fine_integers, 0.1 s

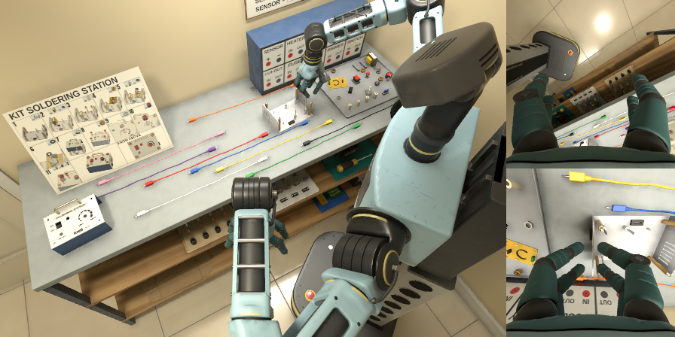R 422 -387 94, 1 -1 -100, 51 86 0, 18, tips 19 -17 131, 19 17 131, -19 17 131, -19 -17 131. L 298 244 216, 0 0 -100, 94 35 0, 112, tips 19 66 131, 19 -66 131, -19 -66 131, -19 66 131. Base. Camera 137 479 963, 29 -46 -84, -88 -47 -5
42217,-38698,9405,8257,30152,-47,1761,1874,-1670,13141,1857,1711,13075,-1857,1741,13143,-1857,-1705,13107,29781,24383,21624,17946,25779,87,11170,1857,6608,13105,1857,-6608,13104,-1857,-6608,13104,-1857,6613,13102,0,0,0

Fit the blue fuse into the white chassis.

40058,-39828,9846,12353,28667,-251,780,1874,-1071,13141,1857,1310,13075,-1857,1140,13143,-1857,-1205,13107,29789,24376,21636,17943,25777,87,11170,1857,6611,13104,1857,-6608,13104,-1857,-6608,13104,-1857,6614,13101,-1,-1,0
